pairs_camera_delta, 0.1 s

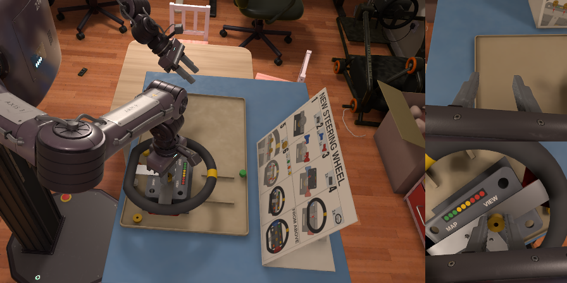R -122 94 1002, -8 65 76, -52 62 -59, 23. L -66 -224 1233, 68 57 45, -18 73 -66, 48. Base. Camera 919, 8 -65 -75

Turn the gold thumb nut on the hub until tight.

R: position x=+0 y=+1 z=+0 rotation rx=-2.0 ry=+16.3 rz=+18.9 grip=-23 | L: position x=+0 y=+0 z=+0 | base forward=+0 left=+0 turn_left=+0.0
